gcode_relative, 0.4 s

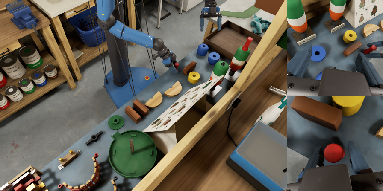R 433 -95 32, 55 20 -81, 34 -94 0, 53. L 534 122 240, 42 -66 -62, -84 -54 0, 94. Base. Camera 712 -979 1013, -29 49 -82, 86 51 0

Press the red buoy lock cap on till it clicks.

T1 G91 G1 X-0.6 Y0.6 Z-0.6 A0.0 B0.0 C0.0 S0.0
